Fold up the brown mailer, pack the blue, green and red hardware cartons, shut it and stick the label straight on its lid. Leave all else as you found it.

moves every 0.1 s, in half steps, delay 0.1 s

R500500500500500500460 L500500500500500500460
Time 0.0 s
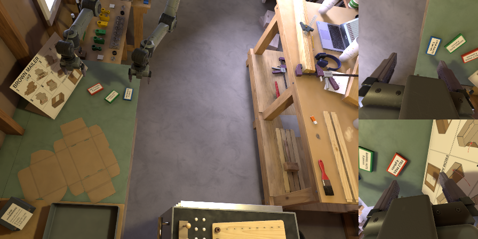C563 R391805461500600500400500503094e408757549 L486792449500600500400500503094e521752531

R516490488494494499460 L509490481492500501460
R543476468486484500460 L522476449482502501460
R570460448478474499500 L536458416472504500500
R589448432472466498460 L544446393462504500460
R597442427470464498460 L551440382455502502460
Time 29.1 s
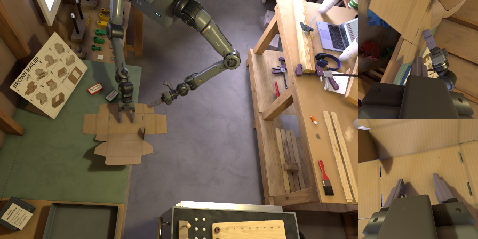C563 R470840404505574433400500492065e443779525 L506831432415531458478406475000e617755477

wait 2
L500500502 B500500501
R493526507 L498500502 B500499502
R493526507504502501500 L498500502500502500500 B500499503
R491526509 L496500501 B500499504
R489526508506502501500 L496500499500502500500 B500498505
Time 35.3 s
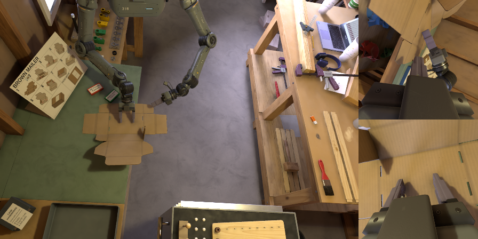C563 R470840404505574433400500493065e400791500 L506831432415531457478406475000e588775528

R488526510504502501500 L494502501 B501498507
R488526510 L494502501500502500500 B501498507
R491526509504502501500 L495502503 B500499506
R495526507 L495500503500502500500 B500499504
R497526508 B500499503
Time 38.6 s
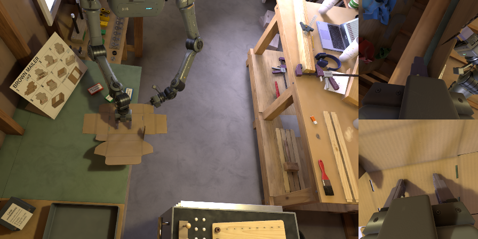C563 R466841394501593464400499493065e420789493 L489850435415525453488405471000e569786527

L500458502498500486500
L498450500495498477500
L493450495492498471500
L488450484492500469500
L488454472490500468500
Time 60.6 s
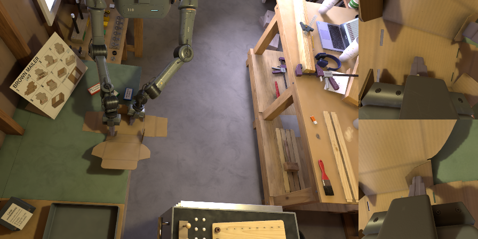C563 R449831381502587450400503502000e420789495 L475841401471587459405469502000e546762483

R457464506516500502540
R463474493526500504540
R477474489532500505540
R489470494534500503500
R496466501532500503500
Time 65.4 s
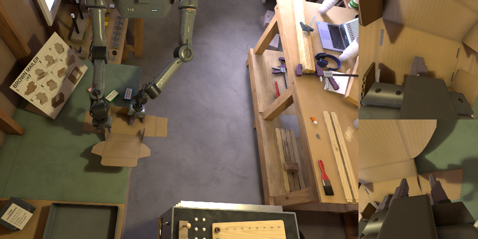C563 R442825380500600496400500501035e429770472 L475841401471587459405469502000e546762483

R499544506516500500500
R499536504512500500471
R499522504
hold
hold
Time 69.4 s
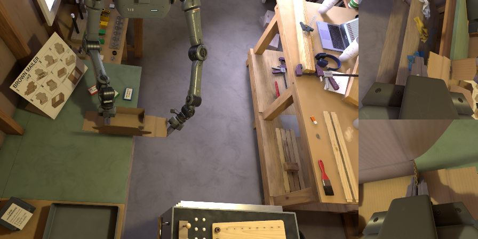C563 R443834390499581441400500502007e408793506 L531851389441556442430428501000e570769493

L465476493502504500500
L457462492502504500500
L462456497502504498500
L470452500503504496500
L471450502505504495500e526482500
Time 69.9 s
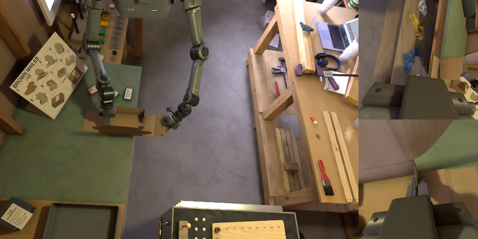C563 R443834390499581441400500503007e408793506 L521841388440558445430429502000e573767494

L469448502503504490500
R503516505 L471452502502504484500
R503522507498498502500 L469454502503502482500
R501530508492500501500 L467456501501500480500
R499536510490500501500 L463460503501500476500
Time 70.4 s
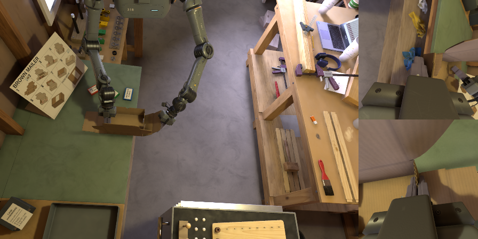C563 R443835390499578437400501503007e406793507 L513827388448567448420440502000e578762492

R499536510490500501500 L461466502502502474528
R499528506496500501500 L465472501500502470500
L475476502499500467540
R501524506500500502500 L481478507499500465540
L480478511501500468540
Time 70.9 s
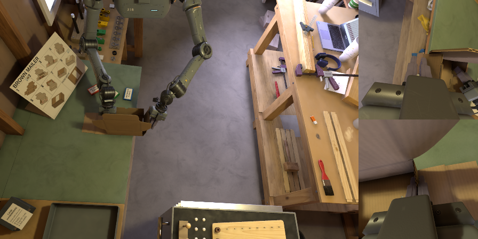C563 R442836391499574433400501503007e404793509 L505819389469580448406466503024e572756485

L472484514500500474527
L461494517499500478517e461484478
L457508520501500478500
L456520522501502480500
L462532523501502482500
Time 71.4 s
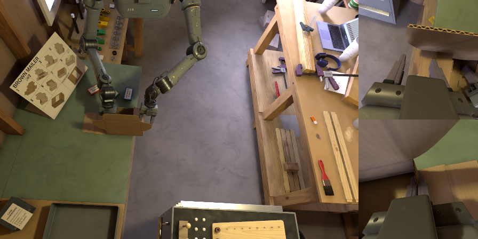C563 R443836391498574433400501503007e404793509 L496818392489584447401488503055e561753480

L471540520503500482496
L479544519502500486500
L489550519501502490500
L503552519
L510548518
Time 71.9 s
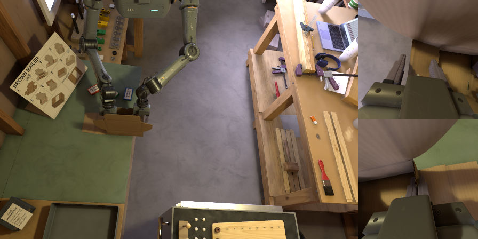C563 R443836391499574433400500502007e404793509 L491828395498584446400499503051e553756480

L510534512502500498500
hold
hold
hold
hold
hold
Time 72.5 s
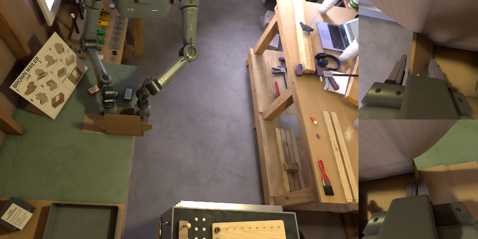C563 R443836391499574433400500502007e404793509 L492832396498585447400500503051e553757481

L507516507500498500505
L511526510500494498500
L509528505499496496500
L508526501497498492461
L514518500498498484500e475492492
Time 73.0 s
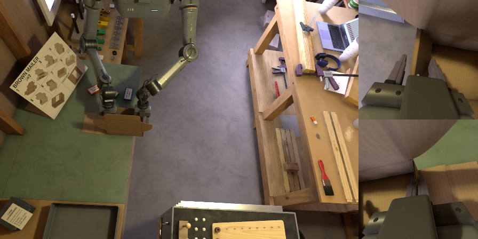C563 R443836391499574433400500502007e404793509 L493836397501584446400501500054e552758482

L516508498501500480500
L514502498502500486500
hold
hold
hold
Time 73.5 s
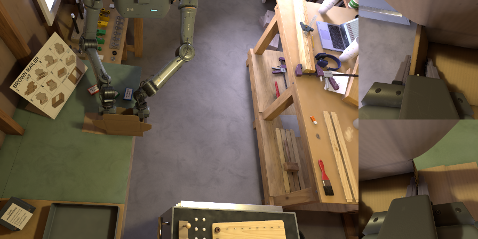C563 R442836390499574433400501502007e404793509 L494837396508584446400509501033e548757480

L516512502
L516522502
L514526502
L512524504497498492500
L512528504
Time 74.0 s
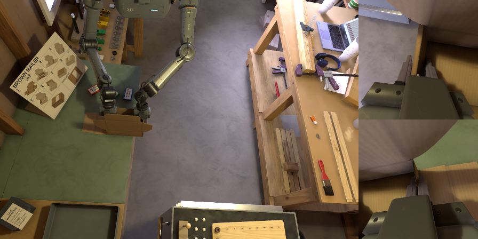C563 R443836390499574433400500502007e404793509 L495839396507584446400509501028e548757481

L510534503
L510538503
L508540503
L508542503
hold
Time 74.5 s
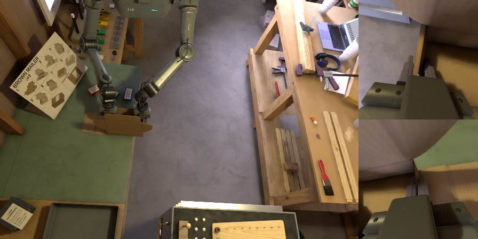C563 R443836390499574433400500502007e404793509 L495839396508584447400509500023e548757481

hold
L503540505
hold
L503540505495500493490
hold
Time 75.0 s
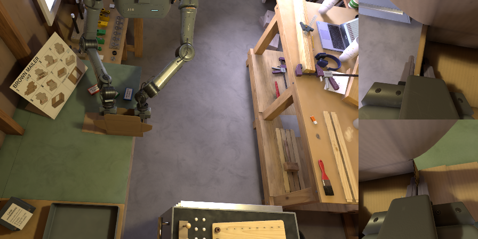C563 R443836390499574433400500502007e403793509 L496839396508585447400510500020e547758481

hold
hold
hold
hold
L499538506
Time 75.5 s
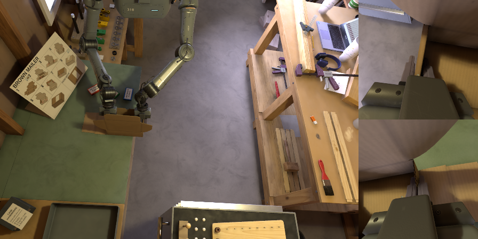C563 R443836390499574432400500503007e403793509 L496839396509584447401511500018e547757481

L497538506494502497504
hold
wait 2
R499518504 L499530506
R500512500504498501500 L499522504
R500506498 L499514504
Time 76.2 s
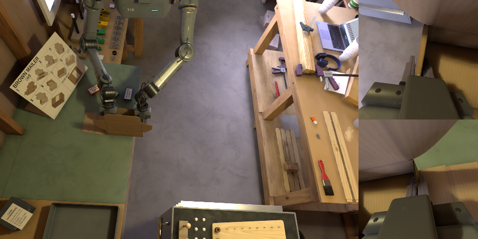C563 R443836390499574433400500503007e404793509 L496839395509584447401510500017e547758480

R501502496504498501525 L500508502495504495500
R501502496 L500506502
hold
hold
R500502500 L502508502496502497500
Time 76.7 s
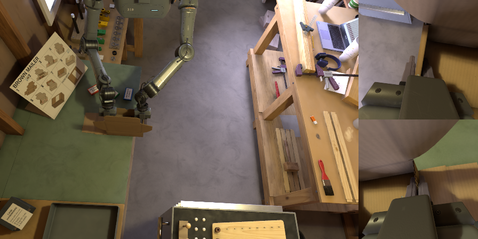C563 R442836389499576435400500501022e405793508 L496839395509584447401511501017e548757480

L502508502
R501502506 L502508502497502495504
R501500522506500501500
R499500538510500499500
R497500546512500500500
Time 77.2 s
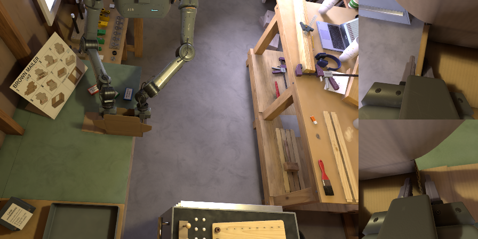C563 R443836392499577437400500501032e405794510 L496839395508584446401510501017e548757481

R499500548514500500500
R500498544512500500500
R499500538510500501500
R499500524506500501500
hold
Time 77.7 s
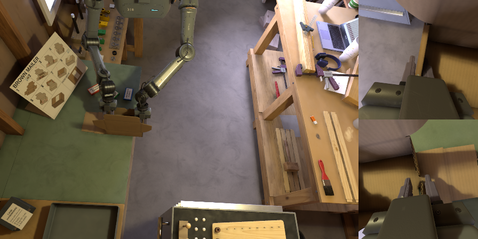C563 R442835404499583445400500501032e405796517 L496839395508584446400510501017e548757481

hold
R500502500500500500468
hold
hold
hold
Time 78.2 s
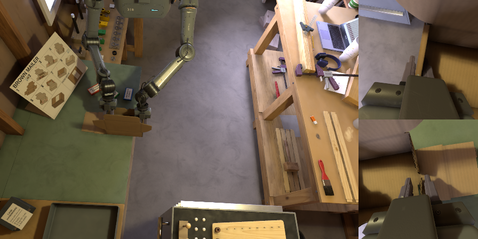C563 R442835404499584445400500501015e405796517 L496839395508584446400510501017e548757481

hold
hold
R498502502502500500500
R500508498510500499500
R501512494516500500500 L504508503
R503516496516500500500
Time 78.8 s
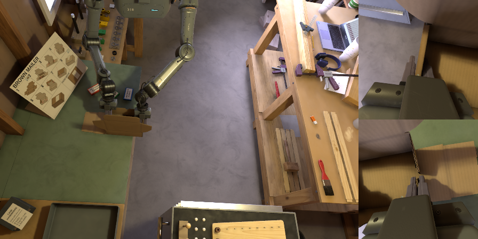C563 R442836403499586449400500502007e410796514 L496839396508584447401510501017e548757481

R502520500510498499500
R502524502508500501500 L502506500495502495500
R501528504504500501500 L502508500
R501528506 L502514500
L504520499
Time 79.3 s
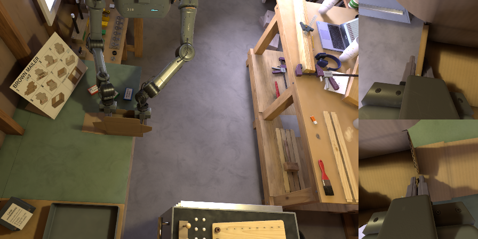C563 R443837402500590456400500501007e414796512 L496839396508585447401510501017e548757481

L504524499
R501526508 L504528501
L506534501
L506536501
L506538503
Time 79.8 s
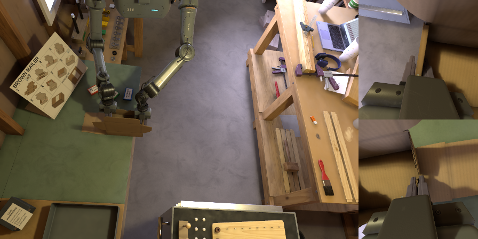C563 R443837402500590455400500501007e413796512 L496840395507585447400510502017e548758481

L506536503
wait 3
L502524502496498499492
R501524508 L499512504495498503500
R501516508 L495506503497500510500
R501508508502500500527 L493502503496502514500e524500501
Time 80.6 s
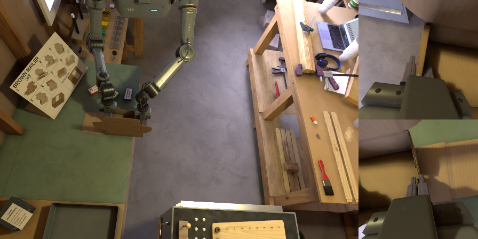C563 R443837402500589455400500501007e413796512 L495840395505585447400506501015e549758481

R501506508 L496500501495502509500
L498500502495500503493
R499506504 L498500500496500501493
L498500500496500501493
hold
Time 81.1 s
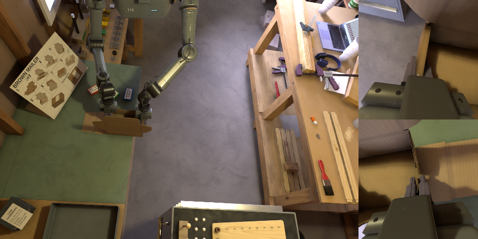C563 R443838403500590456400500501025e413796513 L495839395499585447400500501013e552758481

L500502500498500500500
hold
R500496500
R500472502
R497446504500500500467
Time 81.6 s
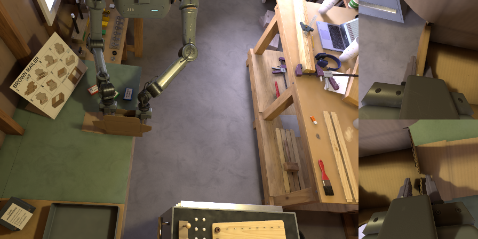C563 R443837403500590456400500501034e414796513 L495839395499584446400500501013e552758481

R495434507
R486434512498500500500
R462446525493502495500
R440460538491502493500 L500502500498500502500
R432472551489500492500 L502504500498500512500
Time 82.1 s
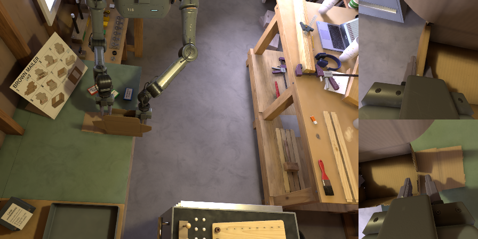C563 R437820408502588453400503501018e420798520 L495839395499584446400499501013e553758481

R439484556487500494500 L504504501499500522500
R465506564487502494500 L506500499500500526500
R491526565485502492500 L502498500500500526500
R504548553485502492500e482496596 L500498500500500516500
R509566536485502494500e450492582
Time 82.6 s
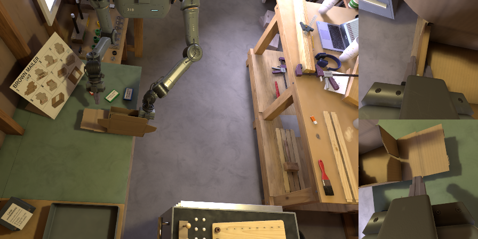C563 R427821424508581442401510501000e428799545 L496840396483582446402480501013e561761484

R509574507486502496500e454492552
R514576484488502496500e473498518 L500500498
R515556466490500497500
R509530455494500499500
R503512448
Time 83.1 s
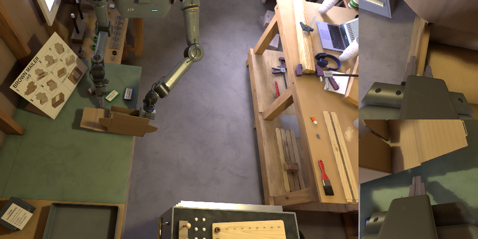C563 R430838422510574433401514501000e421799548 L496840395482582446402479501013e561761484

R501506452
R500502472
hold
hold
hold
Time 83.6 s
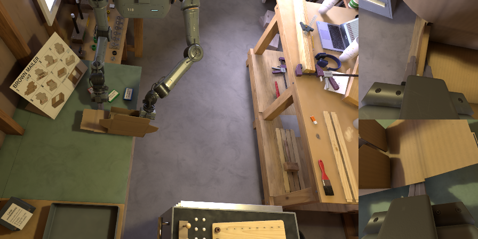C563 R430839414509574433401514501000e421800542 L496840395483582446402480500013e561761484

L496500501500504488500
L494500501499504476500
L494500501500504474500
R503494496 L496500501500504474500
R513478492501500496500 L502502500499502480500
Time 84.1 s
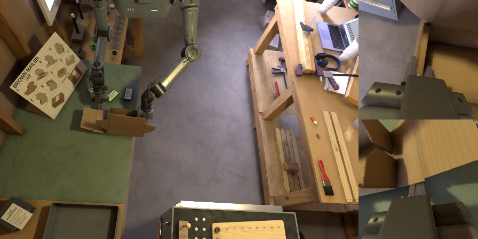C563 R430840415509574433401513501000e421800541 L494839395493584446400492500013e554759482

R516460488503500492528
R509450483505498493500
R501448480505498493540 L504504503
R494450475507498493540
R494450471509498495540
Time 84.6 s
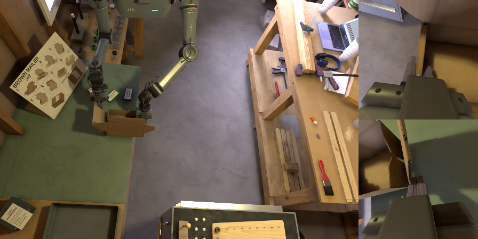C563 R431829411514576437402519501018e429800533 L494839395497584446400496499015e553759482

R499450464511498495527 L502504500497506492500
R508452459511498495500
R521456455510498497500 L493502503495506489491
R526468457510498501500 L496500501495504491493
R534484462507500505500 L500502500497502493493
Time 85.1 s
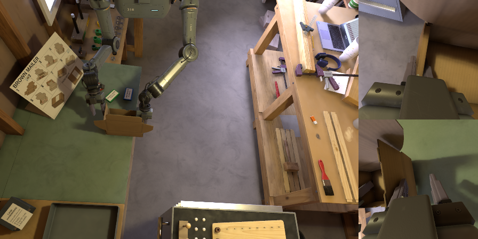C563 R433818401517582445402521501051e434796514 L495839395498584446400498501013e553759482

R539500471503500507505 L500502502499502496493
R539512479500500512500 L498502502498502498493
R540520486500500516500
R536530491500500516500
R529538496500500516496
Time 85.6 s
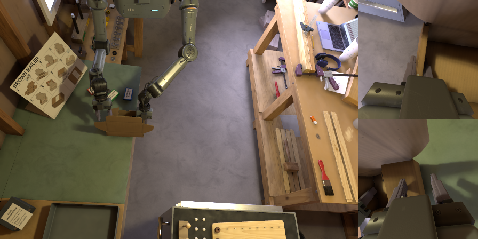C563 R442819394507584447400509502056e418795508 L495839395500584446400499500013e552759482

R518544499500500514500
R508546499501500510500
R498546500
R490540501
R492528503
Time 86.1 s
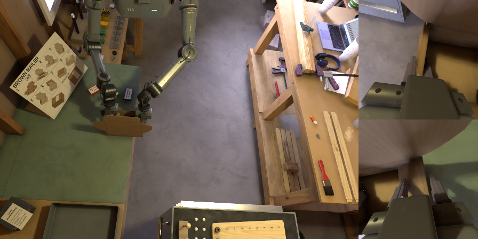C563 R445830393499585447400500502052e410793505 L495839395500585447400500501013e552759481

hold
hold
hold
R494512499500500500505
R488522496500500502500
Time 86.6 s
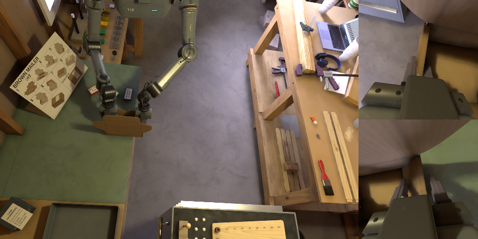C563 R445833393499585447400500502052e410793505 L495839395500584446400500501013e552759481

R488524496499500506500
R493522495497500510461
R489512494498500514500
R484504496499500518500
R488500498500500514500
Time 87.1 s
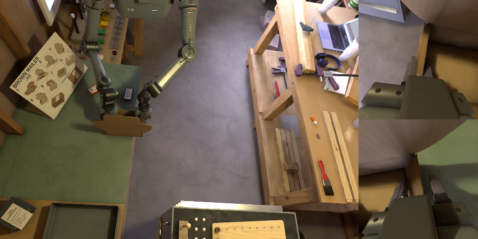C563 R442837391493584446400492501053e405791502 L494839395499584446400500501013e552759481

R494500501499500506500
hold
R490504499
R494514499
R500520500
